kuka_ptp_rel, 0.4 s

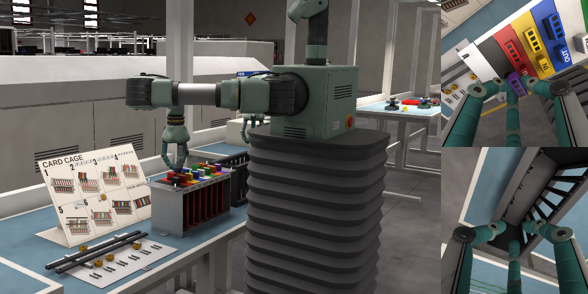R joints 108 63 -119 102 -111 89 -169, 466 -390 250, 1 1 -100, 100 -1 1, 30, tips 0 -23 147, 20 12 146, -20 11 147. L joints 91 36 -98 111 -122 97 -45, 457 140 234, 0 -2 -100, -1 -100 2, 7, tips 0 18 146, 6 -6 144, -5 -6 143. Torso joints 450. Base. Camera -562 1376 627, 55 -81 -20, -83 -56 2

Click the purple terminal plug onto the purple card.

R: PTP_REL {A1 0.03, A2 0.02, A3 0.00, A4 0.08, A5 -0.03, A6 0.02, A7 0.05}
R: GRIP(30.2)
L: PTP_REL {A1 -0.92, A2 -13.97, A3 1.33, A4 -10.17, A5 0.60, A6 0.43, A7 3.59}
L: GRIP(9.3)
